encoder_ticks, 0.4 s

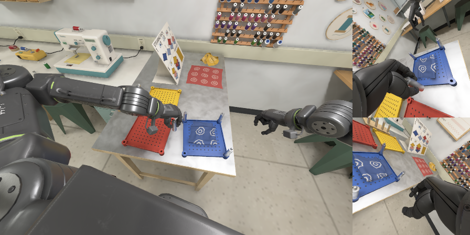R joints 103 65 -111 120 76 -44 24, 488 -193 152, 0 0 -100, 80 60 0, 17, tips 12 18 104, 12 60 105, 6 36 62, -8 34 55, -18 33 50. L joints 96 68 -106 144 54 -50 47, 386 129 155, 6 -6 -100, -75 66 -8, 11, tips 12 -25 104, 20 -49 106, 5 -49 106, -8 -35 49, -18 -35 44. Torso joints 699. Base. Head 20 52. Camera 124 26 562, 58 21 -79, 34 -94 0
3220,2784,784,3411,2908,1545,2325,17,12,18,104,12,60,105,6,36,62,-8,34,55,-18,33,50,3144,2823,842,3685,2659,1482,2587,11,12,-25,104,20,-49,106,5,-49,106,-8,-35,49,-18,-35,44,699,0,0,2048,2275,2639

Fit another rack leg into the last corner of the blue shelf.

3220,2784,784,3411,2908,1545,2325,17,13,18,104,12,60,105,5,36,62,-8,34,55,-18,32,49,3108,2800,815,3664,2649,1556,2495,0,13,-32,103,19,-44,105,5,-46,105,-8,-35,49,-18,-35,44,699,0,0,2048,2274,2639
